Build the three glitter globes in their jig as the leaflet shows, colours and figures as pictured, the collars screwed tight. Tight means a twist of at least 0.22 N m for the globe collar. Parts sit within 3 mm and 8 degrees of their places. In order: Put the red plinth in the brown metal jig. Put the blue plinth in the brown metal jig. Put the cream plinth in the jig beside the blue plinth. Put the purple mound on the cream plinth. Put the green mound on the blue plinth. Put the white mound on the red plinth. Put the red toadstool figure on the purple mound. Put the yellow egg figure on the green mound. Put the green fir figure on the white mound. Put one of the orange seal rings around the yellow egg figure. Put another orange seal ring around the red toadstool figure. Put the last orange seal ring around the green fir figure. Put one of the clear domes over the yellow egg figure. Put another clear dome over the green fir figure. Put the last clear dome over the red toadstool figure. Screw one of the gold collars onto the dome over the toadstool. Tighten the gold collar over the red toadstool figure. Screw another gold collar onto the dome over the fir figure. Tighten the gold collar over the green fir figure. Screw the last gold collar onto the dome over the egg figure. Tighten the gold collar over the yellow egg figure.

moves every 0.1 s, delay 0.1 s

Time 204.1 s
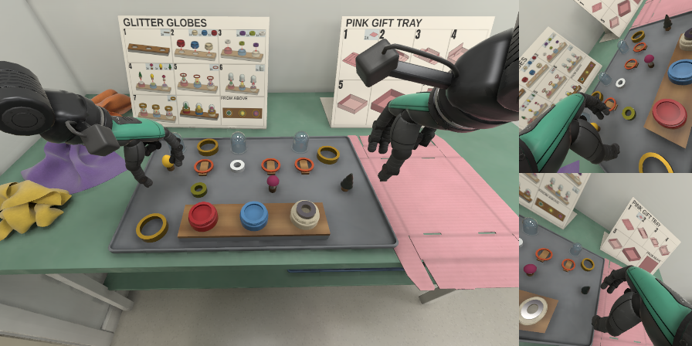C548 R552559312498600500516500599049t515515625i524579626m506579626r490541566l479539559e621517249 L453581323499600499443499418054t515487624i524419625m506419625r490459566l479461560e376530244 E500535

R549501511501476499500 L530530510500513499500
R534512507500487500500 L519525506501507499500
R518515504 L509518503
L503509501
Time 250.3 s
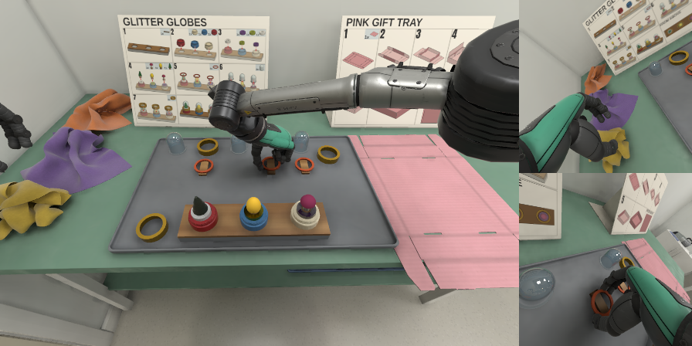C548 R507596347500600501586500551042t515517624i524574625m506575625r490540563l479539557e557524294 L400560312500600499518500402040t515481624i524426625m506426626r490459565l479461559e372540215 E500535

R500470499r500500497
R500475500r500500497l500500498
R500484501
R500493500
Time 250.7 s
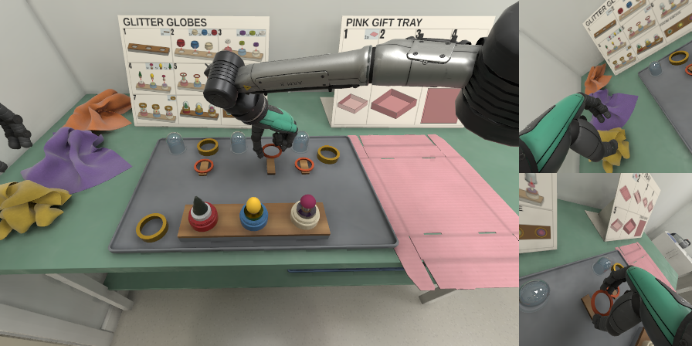C548 R507585347499600501586500551042t515517624i524574625m507575625r491540560l480539554e558519293 L400560312500600500518500402040t515481624i524426625m506426626r490459565l479461559e372540215 E500535

Ri499495500r499501498l500501499
hold
hold
R499491494500497500500r500501499l500501499
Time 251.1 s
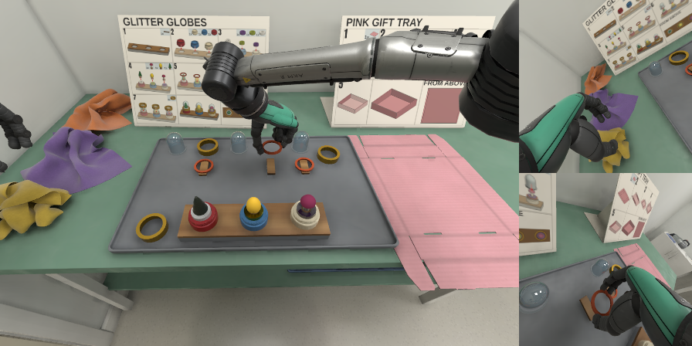C548 R507583346499600500586500551042t515517624i524574625m507575625r490540558l479540552e558518293 L400560312500600499518500402040t515481624i524426625m506426626r490459565l479461559e372540215 E500535

R497482485500494500500
R493478469500488501500
R489480455500481501500r500501499l500501499
R487483444499476500500
